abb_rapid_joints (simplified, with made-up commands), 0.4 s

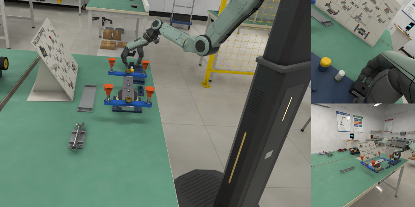R joints -8 24 72 33 -73 -56, 669 200 842, 2 5 -100, 49 87 6, 42, tips 19 25 149, 30 86 150, 8 87 150, -14 48 80. Torso joints 703. Base. Camera -626 1004 1432, 69 -54 -48, -56 -82 11
MoveAbsJ [-7.6,24.3,72.3,32.8,-72.9,-56.2], v10, fine, tool0;
g_MoveTo 42.1;
Set_thumb [19.4,25.5,148.7];
Set_index [30.4,86.4,150.1];
Set_middle [7.9,86.9,150.0];
Set_ring [-13.6,48.3,80.0];
Set_torso [703.1];
Set_base [0.0,0.0,0.0];

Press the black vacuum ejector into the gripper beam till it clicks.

MoveAbsJ [-7.6,24.3,72.4,32.8,-72.9,-56.2], v10, fine, tool0;
g_MoveTo 32.6;
Set_thumb [19.4,30.6,148.7];
Set_index [30.4,81.3,150.1];
Set_middle [7.9,81.7,150.0];
Set_ring [-13.6,48.3,80.3];
Set_base [-0.1,0.0,0.0];
